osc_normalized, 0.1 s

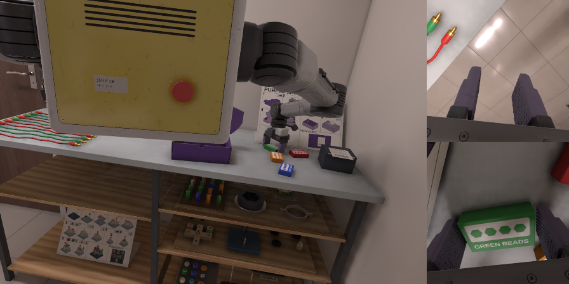R 576 -478 18, 0 1 -100, -87 -48 0, 85. L 372 344 161, 7 -16 -98, -92 -39 0, 40. Base. Camera -493 -80 415, 93 -10 -34, -7 -99 10

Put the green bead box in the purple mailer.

[0.000, 0.000, 0.000, 0.000, 0.000, 0.000, -0.74, 0.000, 0.000, 0.000, 0.000, 0.000, 0.000, 0.15, 0.000, 0.000, 0.000]
